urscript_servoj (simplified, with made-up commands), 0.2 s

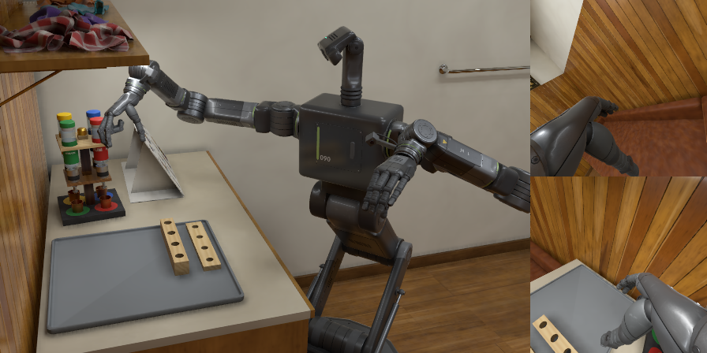R joints 91 77 -52 89 83 -83 41, 495 -475 1149, 16 35 -92, 91 -41 0, 85, tips 15 -3 124, 24 97 125, 6 96 125, -10 40 66, -22 39 60. L joints 76 70 -46 128 49 -75 53, 497 288 1136, 50 0 -87, -87 0 -50, 96, tips 15 12 123, 21 -106 124, 4 -106 125, -13 -107 122, -28 -104 102. Torso joints 266. Base. Camera 1565 671 1665, -78 -49 -38, -54 84 1
right: servoj([1.5798, 1.3503, -0.9075, 1.5535, 1.4428, -1.4457, 0.7215])
right: rq_move(29)
right: set_thumb([0.015, -0.003, 0.124])
right: set_index([0.024, 0.097, 0.125])
right: set_middle([0.006, 0.096, 0.125])
right: set_ring([-0.010, 0.040, 0.066])
right: set_little([-0.022, 0.039, 0.060])
left: servoj([1.3280, 1.2190, -0.7951, 2.2368, 0.8495, -1.3111, 0.9278])
left: rq_move(0)
left: set_thumb([0.015, 0.012, 0.123])
left: set_index([0.021, -0.106, 0.124])
left: set_middle([0.004, -0.106, 0.125])
left: set_ring([-0.013, -0.107, 0.122])
left: set_little([-0.028, -0.104, 0.102])
set_torso([0.266])
set_base([0.000, 0.000, 0.0000])

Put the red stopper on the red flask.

right: servoj([1.5777, 1.3513, -0.9073, 1.5520, 1.4463, -1.4435, 0.7191])
right: set_middle([0.006, 0.097, 0.125])
right: set_little([-0.022, 0.039, 0.059])
set_base([0.000, 0.000, 0.0002])
